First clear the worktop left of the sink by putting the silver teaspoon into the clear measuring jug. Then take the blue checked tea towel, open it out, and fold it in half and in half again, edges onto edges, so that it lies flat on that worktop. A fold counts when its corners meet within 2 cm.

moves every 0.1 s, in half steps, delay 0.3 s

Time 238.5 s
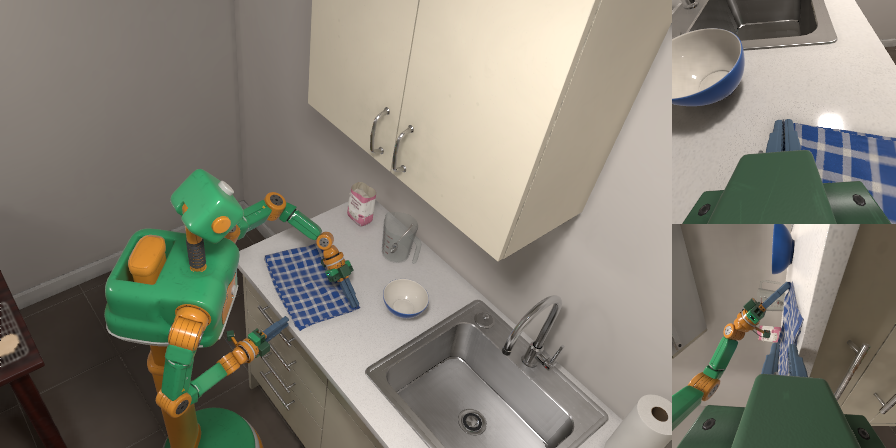C545 R486896544568504573498600497013e414880461 L540901564545571446423500436002e470838612

hold
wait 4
R494498506499496501500
R490494516497490503500
R486488528493482504500
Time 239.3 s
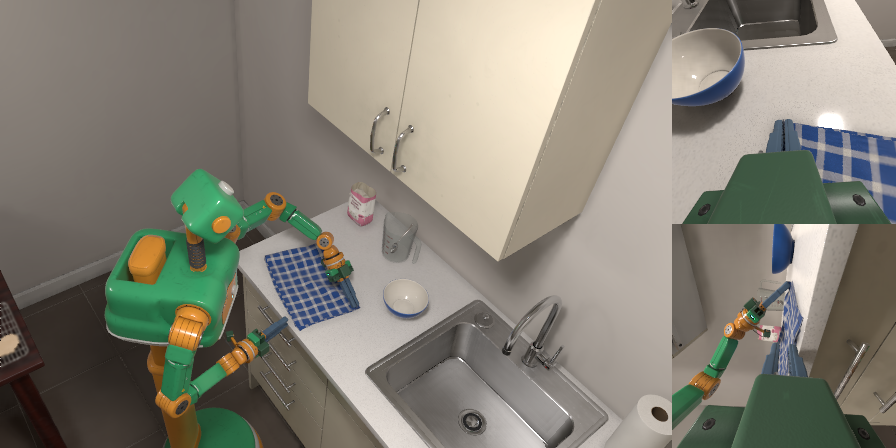C545 R486896544568504574498600497013e414880461 L540901564545571446423500436002e470838612

R482484541490476507500
R478482548489470509500e541506501
R476482552489470509500e554506503
R478488554487472507500e557506514
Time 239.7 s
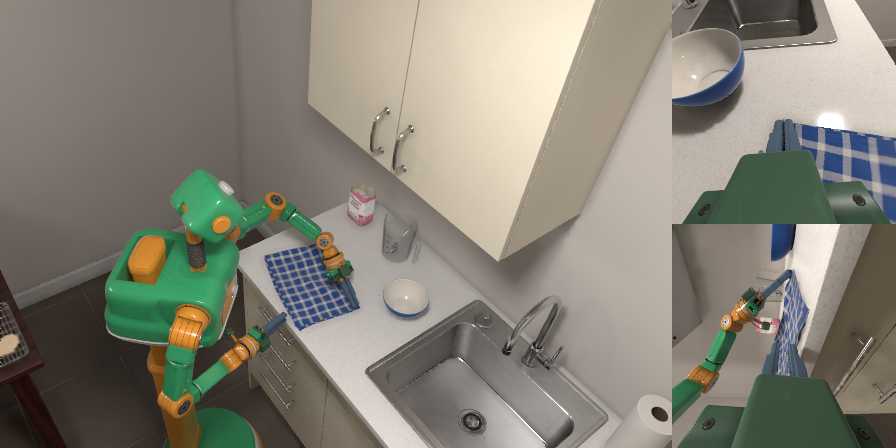C545 R484894550558510581495600492013e416881462 L540901564545571446423500436002e470838612

R478494557487472507500e554506528
R479500564489474506500e551506539
R482506567487478504500e550504549
R485510569487480504500
